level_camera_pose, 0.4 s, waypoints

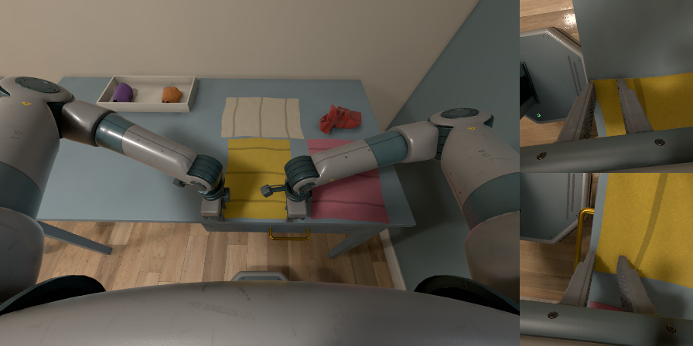R 100 681 259, 0 100 0, 1 0 100, 32. L -131 681 263, 0 100 0, 1 0 100, 32. Base. Head 0 58. Camera 1515, 0 85 53, 100 0 0
R525670315500600500501500600032 L467670316500600500501500600032 B500500500 E500500

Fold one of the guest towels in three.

R525671315 L467671316 E501500
